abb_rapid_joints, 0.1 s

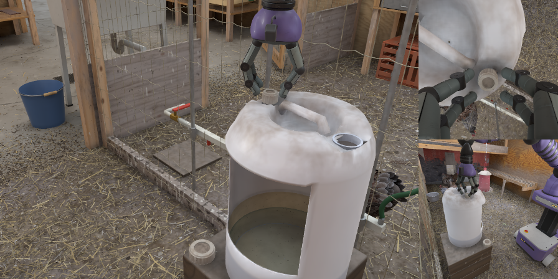R joints 12 57 -5 48 4 75 -139, 702 -153 773, 0 0 -100, -56 83 0, 35, tips 19 -26 147, 18 25 147, -18 25 146, -18 -25 147. Torso joints 356. Camera 124 -612 1057, 59 65 -49, 74 -67 0
MoveAbsJ [11.6,57.4,-4.7,47.7,4.2,75.2,-139.2], vmax, fine, tool0;
g_MoveTo 34.9;
Set_thumb [18.5,-25.6,147.1];
Set_index [18.4,25.3,147.0];
Set_middle [-18.4,24.6,146.4];
Set_ring [-18.4,-24.7,146.5];
Set_torso [355.7];

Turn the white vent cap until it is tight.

MoveAbsJ [12.0,57.6,-3.7,47.9,3.3,74.8,-143.4], vmax, fine, tool0;
g_MoveTo 35.1;
Set_thumb [18.5,-25.3,147.0];
Set_index [18.4,25.1,147.0];
Set_middle [-18.4,24.1,146.5];
Set_ring [-18.4,-24.6,146.5];
